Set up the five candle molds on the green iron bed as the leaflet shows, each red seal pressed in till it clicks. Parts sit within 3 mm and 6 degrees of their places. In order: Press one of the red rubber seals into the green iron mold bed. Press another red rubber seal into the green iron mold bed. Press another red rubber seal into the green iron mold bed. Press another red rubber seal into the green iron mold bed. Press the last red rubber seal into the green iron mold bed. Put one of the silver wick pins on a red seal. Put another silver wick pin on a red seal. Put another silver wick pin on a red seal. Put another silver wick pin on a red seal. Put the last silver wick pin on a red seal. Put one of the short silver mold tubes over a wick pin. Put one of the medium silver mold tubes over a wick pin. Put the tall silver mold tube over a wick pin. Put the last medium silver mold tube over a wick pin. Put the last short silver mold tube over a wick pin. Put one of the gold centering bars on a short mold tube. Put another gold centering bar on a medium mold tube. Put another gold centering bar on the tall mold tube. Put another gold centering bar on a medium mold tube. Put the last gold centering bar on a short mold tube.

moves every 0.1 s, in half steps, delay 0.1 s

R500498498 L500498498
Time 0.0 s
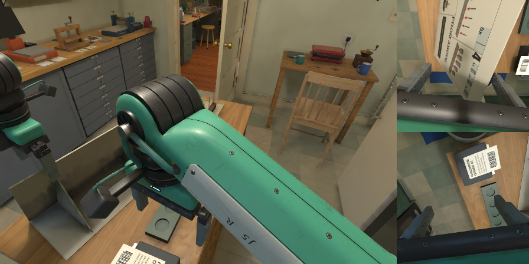C537 R492586302501600500414501550110e556561241 L412593339500600500587500451110e331578356

R500498498500514500500e501486496 L503482492e508482503
R498498498500538500500e502458486 L508458485e509448505
R499498496500564500500e503438478 L508440475e509426509
R499498496500588500500 L501436466e504416501
R500498498502600500500 L486448454e485422494
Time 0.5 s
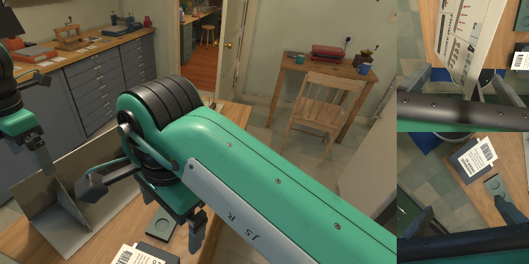C537 R492586302501600500443501582110e556551238 L414583335500600500587500451110e332564357

R500498498502608500500 L466462441500500500500e466428485
R498498498500610500500 L453474431e455432477
R498496498500610500500 L450478428e448428470
R498498498500608500500 L451482432e454442471
R500498498500606500500 L456482437e467466479
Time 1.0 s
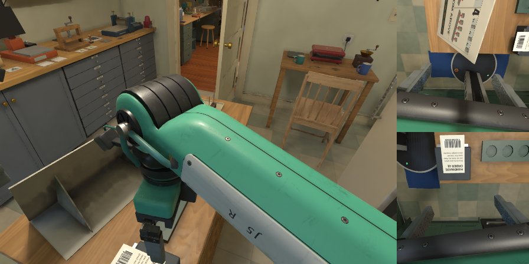C537 R492586302501600500540500592110e556546236 L403576318500600501587500451110e321545351

R500500498500592500500 L470488457
R500500498500576500500 L487494480
R500498498500548500500
R500498498500520500500
hold
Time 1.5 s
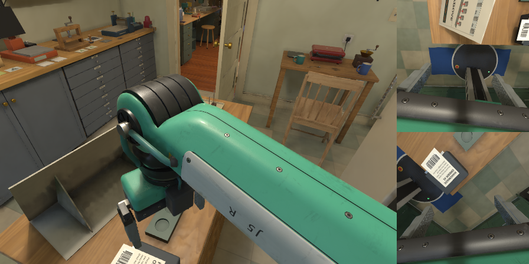C537 R492586302500600500583500556110e556543235 L399574312500600500587500451110e318544349

hold
hold
hold
R499498496 L499498496
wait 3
B500499501
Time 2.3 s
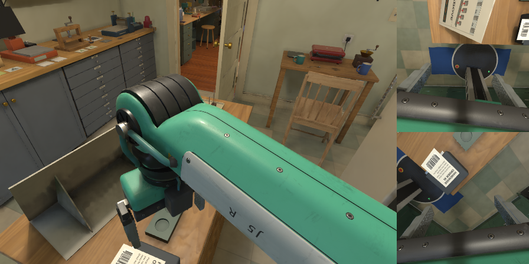C537 R492586301500600500583500556110e556543235 L399574312500600500587500451110e318544349

L500498498 B499496505
B498492511
B497488516
B496484521
B495480526
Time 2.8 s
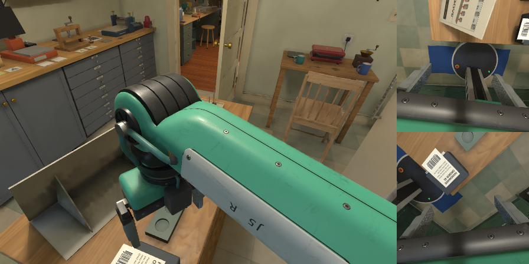C537 R491586302501600500580500560110e558543238 L398574309500600500589500455110e316543342

B495476531
B494472537
B493468542
B493464546
B493462550
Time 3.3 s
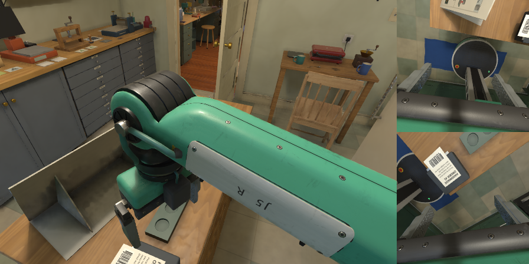C537 R490586303501600500571500570110e565543250 L397574297500600500595500467110e311544318

B492457556
B491454559
B490452562
B490450566
B490446570
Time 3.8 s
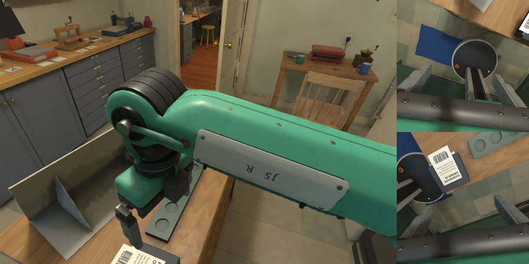C537 R488586305501600500554500584110e573543270 L398574278500600500599500490110e310544279

B490444572
B490442576
B489440579
B489438581
B489437581
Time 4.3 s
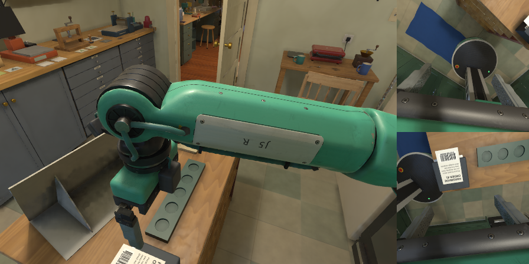C537 R485586307501600500528500596110e576543297 L406574255500600500598500518110e321544232

B489435584
B489434585
B489433587
L502498498 B489432589
B489433587
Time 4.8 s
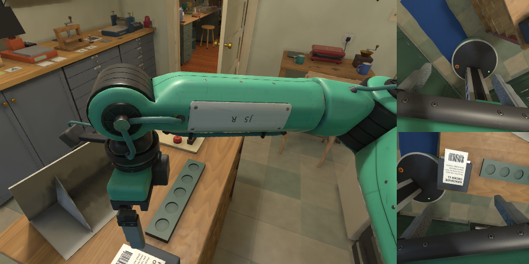C537 R481586307501600500499500600110e572543321 L420574235500600500589500545110e342544193

B488433587
B488432588
B489433586
B489433587
B489435584
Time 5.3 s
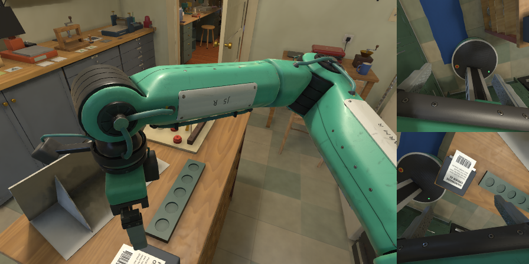C537 R477586306500600500467500594110e559543349 L443574219500600500570500572110e382544154

B489435584
B489437582
B489440579
B490441578
B490444573
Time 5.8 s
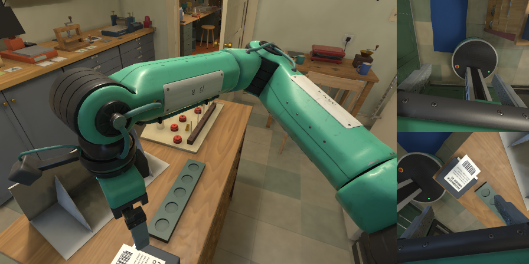C537 R473586304500600500438500578110e534543373 L470574211500600500542500591110e438544128

B490445571
B490447568
B491451563
B491454560
B492457556
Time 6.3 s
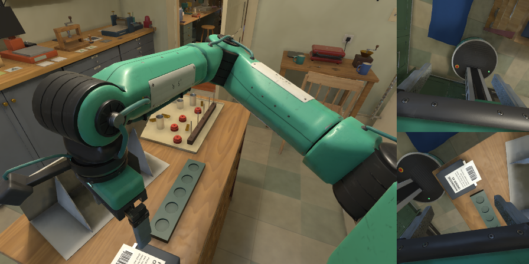C537 R471586303500600500422500562110e517543382 L489574211500600500521500598110e473543123

B492461552
B492464547
B493467543
B494471538
B495474534
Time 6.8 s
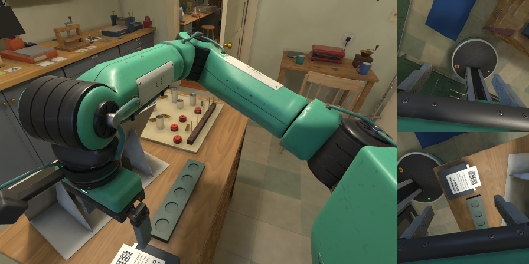C537 R469586300500600500411500546110e497543388 L505574213500600500502500600110e510543125

B495478528
B496482523
B497487517
B498491512
B499495508
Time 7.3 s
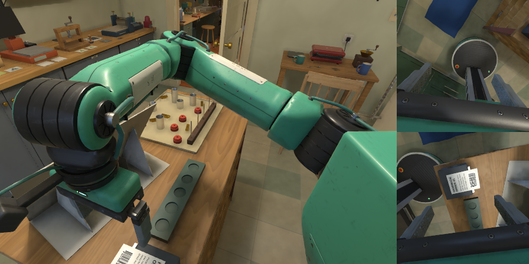C537 R469586300500600500408500539110e489543389 L511574216500600500494500600110e524543128

B499497503
B497494500
B494486500
B490478500
B486470500
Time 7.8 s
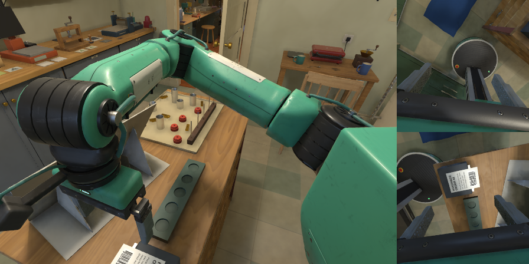C537 R470586304500600501408500538110e491543394 L513574220500600500493500600110e527543134

B483463500
B481456501
B478450500
B476445500
B474441501
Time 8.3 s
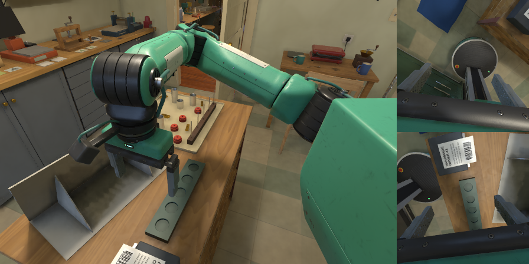C537 R479586326500600501408500538110e498543413 L521574242500600500493500600110e534543152

B472437501
B471435500
B471434500
B472436501
B472436501
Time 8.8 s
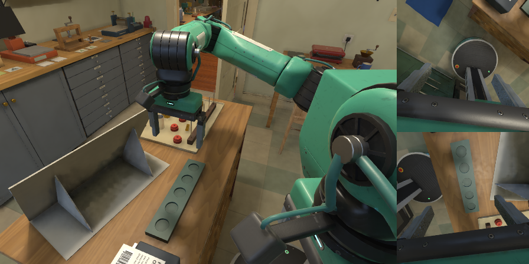C537 R492586361500600500407500538110e510543447 L535574277500600500493500600110e547543186

B473439501
B474442500
B476447500
B479451500
B482458501
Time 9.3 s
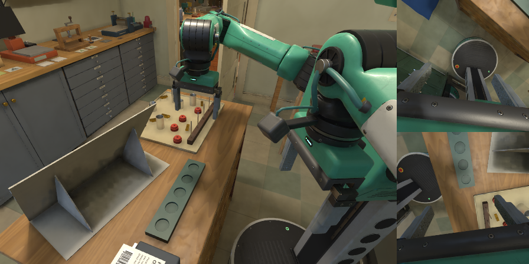C537 R503586392500600500407500538110e522543479 L546574309500600500493500600110e559543219

B485466500
B488473500
B492481500
B495490500
hold
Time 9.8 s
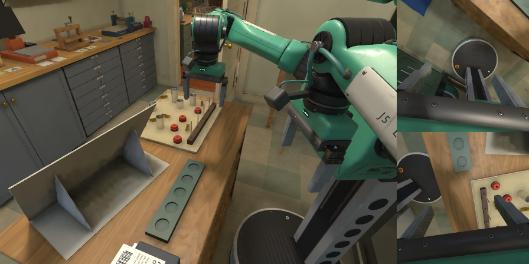C537 R509586408500600500407500538110e529543497 L552574325500600500493500600110e566544237

hold
hold
hold
hold
R490516525500506500460
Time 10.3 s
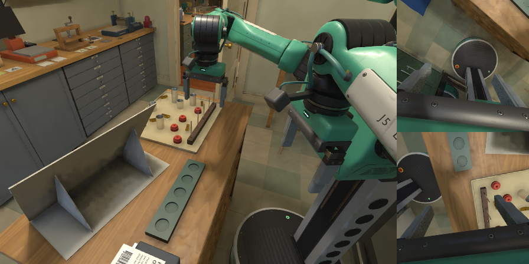C537 R509586408500600501407500538110e529543497 L552574324500600500493500600110e566543237

R475536545500512500460
R465550560500516500460
R460554567498518502468
R460556571498520502500
R462556571500520500500
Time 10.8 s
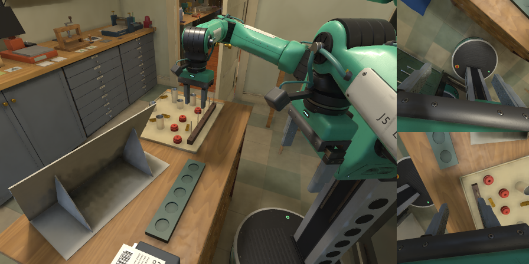C537 R501598421500600500413500549052e533550506 L552574324500600500493500600110e566543237

R462556569500520500500
R460558571500520500500e528524532
R458558571500520502500
R460558569502520502500
R462562569502520500500
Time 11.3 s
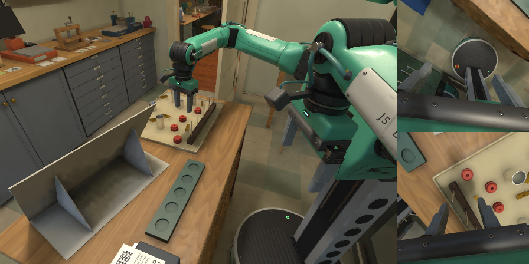C537 R488615442500600500425500566052e543560518 L552574324500600500493500600110e566544237

R462562565500518500500
R463566561500518502500
R468570556502516502500
R478566543502512500500
R486558528500508500500
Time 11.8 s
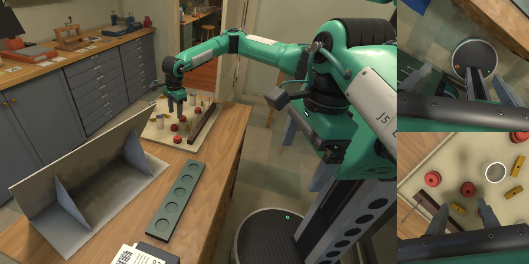C537 R480632457500600500435500576052e546566521 L552574325500600500493500600110e566544237

R492534511
R499510504
hold
hold
R502498498
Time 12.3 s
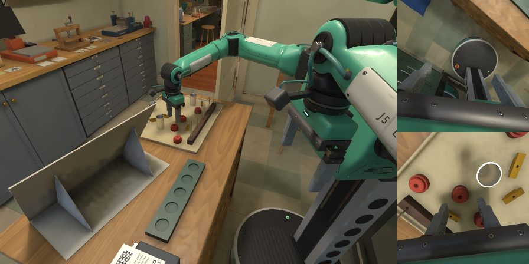C537 R478638459500600500437500578052e546569521 L552574325500600500493500600110e566544237

hold
hold
R501498496
hold
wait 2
R505520497e495504495
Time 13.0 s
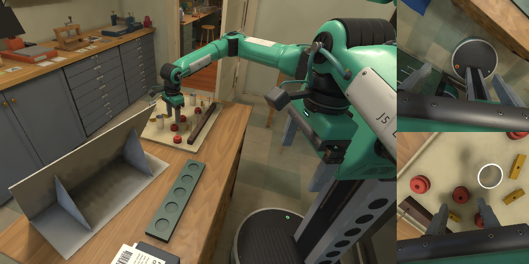C537 R478638459500600500437500578052e546569521 L552574325500600500493500600110e566544237

R505542495e489510490
R505546495
R503536496
R502518498
hold
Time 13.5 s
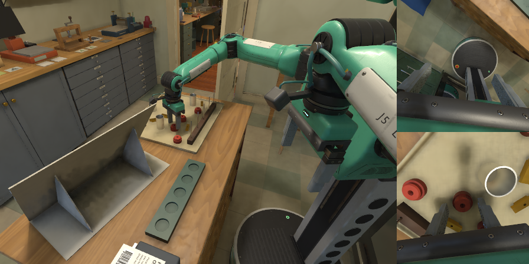C537 R478648458500600500437500578052e545572520 L552574325500600500493500600110e566543237

hold
hold
hold
R502498500500500500460
R502498500500500500460
R502498500500500500460
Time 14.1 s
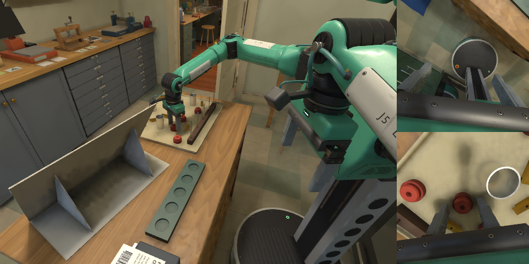C537 R478648458500600500437500578031e545572520 L552574325500600500493500600110e566543237

hold
R504480499
R506448499
R512418498500498502500
R525402495500496500500
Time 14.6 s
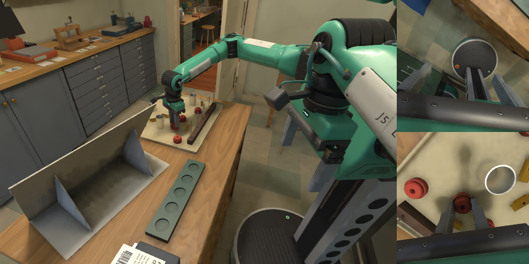C537 R479641458500600500437500577030e547569521 L552574325500600500493500600110e566543237

R544402490500492500500
R561416482500488500500e524468517
R575434470500484500500
R585452453500482498500
R580472435500480498500
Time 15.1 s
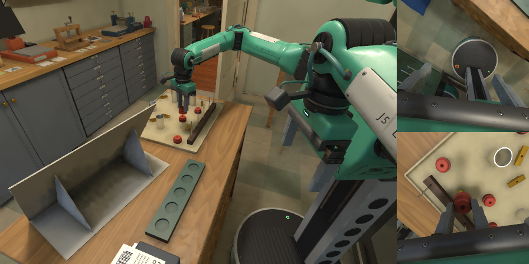C537 R491620454499600500430500572030e552562525 L552574325500600500493500600110e566544237

R568488417500480498500
R550498404500480498500
R533504396500480498500e431490442
R520508390500478500500
R505510390498478500500
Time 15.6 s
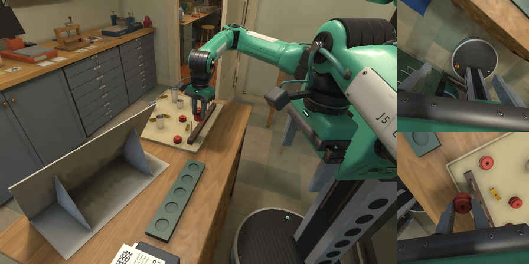C537 R506617432500600500418500558030e542560517 L552574325500600500493500600110e566544237

R495516392498480500500
R487524395498482500500
R483540407500482502500e442516411
R481560417500484502500e452528423
R486570439498488502500e468536441
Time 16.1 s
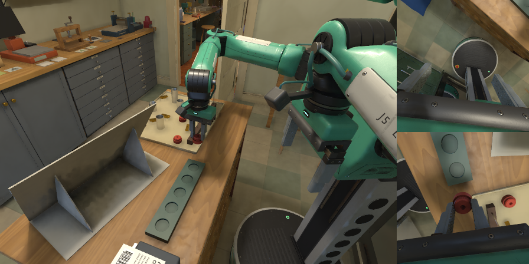C537 R504624404500600500409500542030e524562494 L552574324500600500493500600110e566543237

R493574465498492502500
R498556488
R500526500
hold
R502498502500500500500
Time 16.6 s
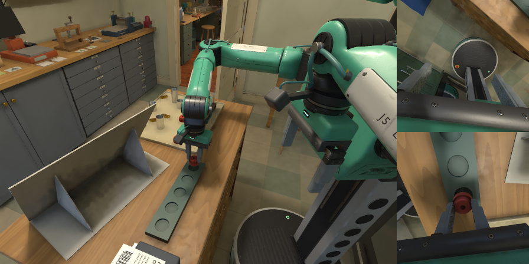C537 R502639394500600500407500536030e519570485 L552574324500600500493500600110e566543237

hold
R500506502
R500520502
R502528502
R502526502
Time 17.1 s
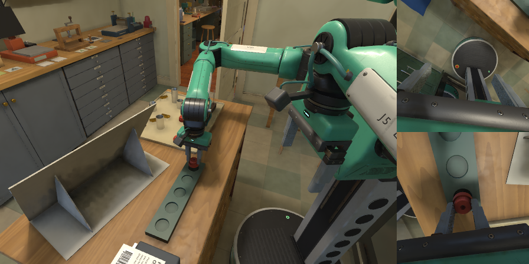C537 R501642395500600500407500536030e519571485 L552574324500600500493500600110e566543237

R502520502
R502520500
R502522500
R502530502
R502534502
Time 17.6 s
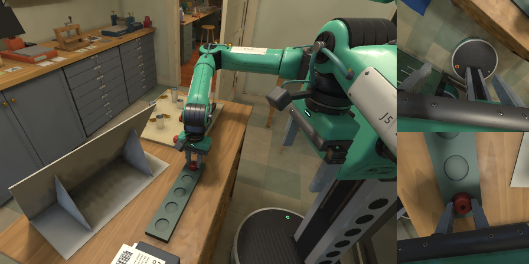C537 R501646394499600500407499536030e519574484 L553574324500600500493500600110e566543237

hold
R502530502
hold
hold
R502520502
R502512502
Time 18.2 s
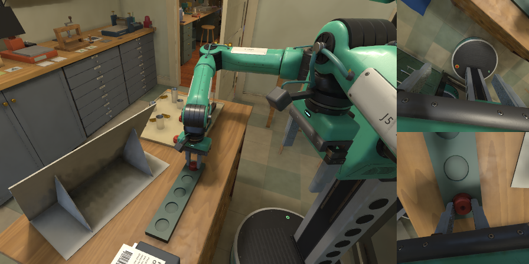C537 R501647394499600500407499536030e519575484 L552574324500600500493500600110e566544237

R502506502
R502500502
R502498502
R502496502
hold
R502494502
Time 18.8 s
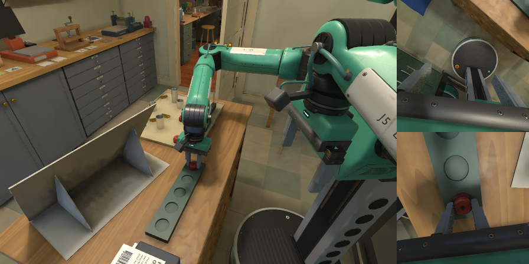C537 R501647394499600500407500536030e519575484 L552574324500600500493500600110e566543237

hold
hold
R502494502500500498522
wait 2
R502500500500500500500
R503482505500498500500
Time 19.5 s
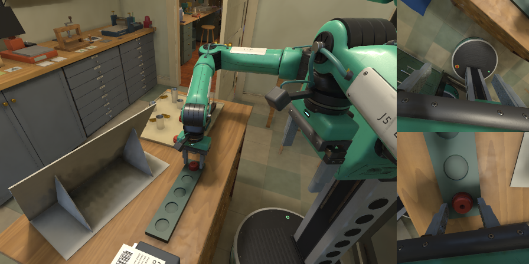C537 R501646395500600500407500536052e519574484 L552574324500600500493500600110e566543237

R507452511500494500500
R511432522500484500500
R517434539500472500500e517460539
R513442550500466500500
R508454556500464500500
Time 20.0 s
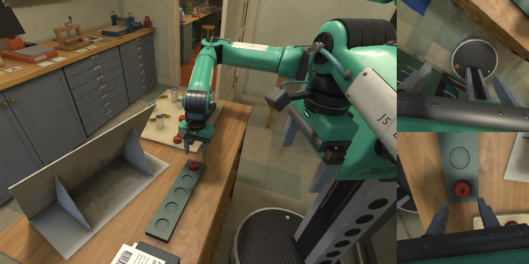C537 R504633401500600500402500521052e523566492 L552574324500600500493500600110e566543237

R502464557500464500500
R494470556500464500500
R487472553500464500500
R481472552500464500500
R475474549500464500500
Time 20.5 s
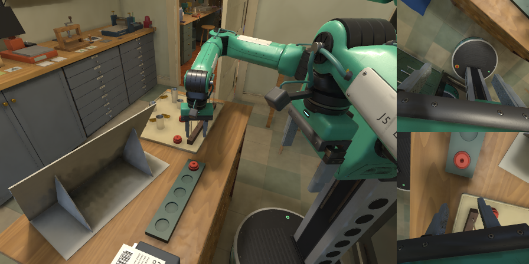C537 R503625413500600500400500491052e529563502 L552574324500600500493500600110e566543237

R473474547500464500500
R470474544502464500500
R466476544502464502500
R464482539500464500500e512492514
R464488539500464500500e510494512
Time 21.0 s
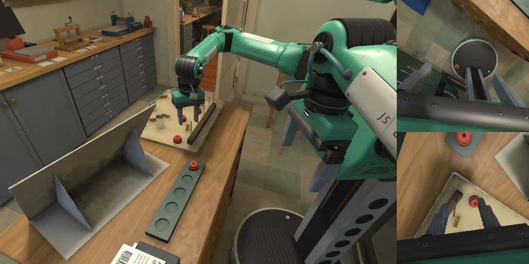C537 R493618427500600500411500455052e536560511 L552574324500600500493500600110e566543237

R462504537500464500500e505500505
R461526535500464502500e503512505
R468554528500472502500
R482582516500482500500
R495594507
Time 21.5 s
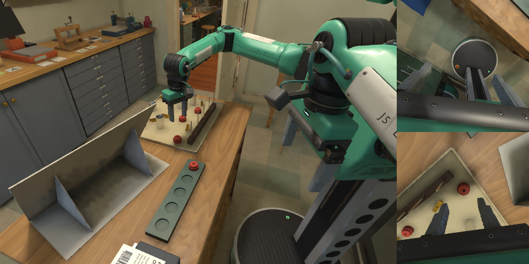C537 R484623435500600499426499432052e537562512 L552574324500600500493500600110e566543237

R500584502
R502558500
R502526498500500502500
hold
hold
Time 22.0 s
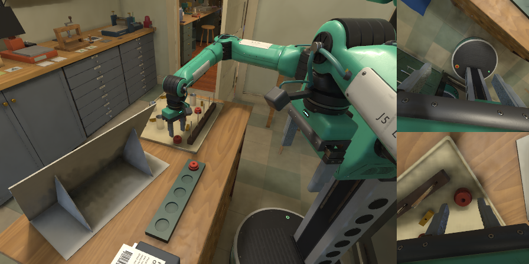C537 R483641436500600500429500430052e536571511 L552574325500600500493500600110e566543237

hold
hold
hold
R502496502
hold
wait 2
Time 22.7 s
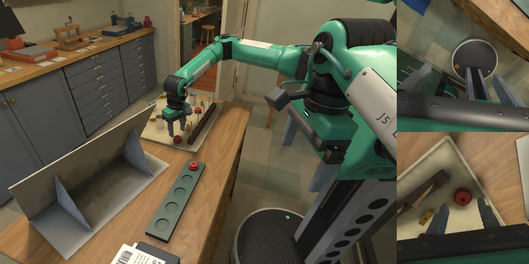C537 R483641436500600499429500430052e536570511 L552574325500600500493500600110e566543237

R504516499
R504534499
R502534498
R502524500
R502512500
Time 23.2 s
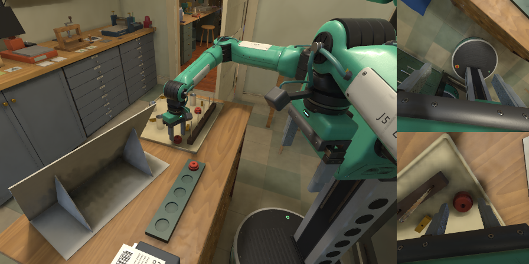C537 R483647436500600500429500430052e536573511 L552574325500600500493500600110e566543237

hold
hold
R502498498500500500460
R502500498500500500460
R502500500500500500460
R502498500500500500469
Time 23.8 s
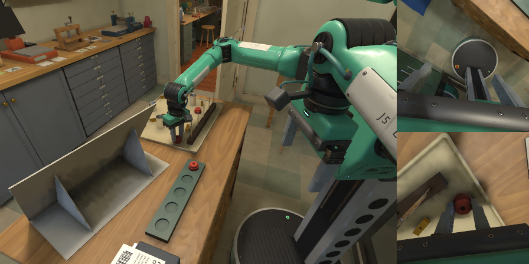C537 R483648436500600500429500430029e536574511 L552574324500600500493500600110e566543237

R502492500
R502462500
R504426501e501464504
R507400493500504500500
R514396484500512500500
